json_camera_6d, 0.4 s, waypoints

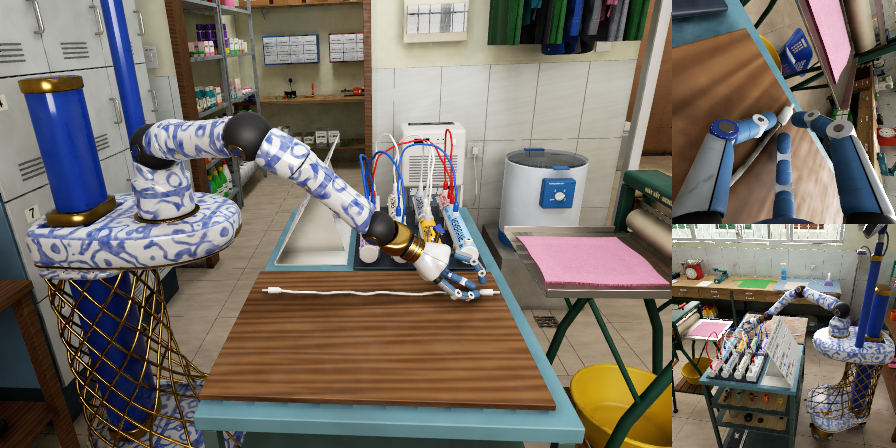R 304 135 1003, 86 50 12, 18 -7 -98, 21, tips 0 -19 147, 16 9 147, -16 9 147. Base. Camera 1345, -4 -93 -37
{"arm": {"position": [0.304, 0.135, 1.003], "rotation": [0.483, -0.863, 0.147, 0.177, -0.068, -0.982], "gripper": 0.021, "thumb": [0.000, -0.019, 0.147], "index": [0.016, 0.009, 0.147], "middle": [-0.016, 0.009, 0.147]}, "base": [0.000, 0.000, 0.000]}

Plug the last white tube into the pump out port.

{"arm": {"position": [0.308, 0.144, 1.007], "rotation": [0.481, -0.862, 0.158, 0.185, -0.077, -0.980], "gripper": 0.012, "thumb": [0.000, -0.014, 0.146], "index": [0.011, 0.006, 0.147], "middle": [-0.011, 0.006, 0.147]}, "base": [0.000, 0.000, 0.000]}
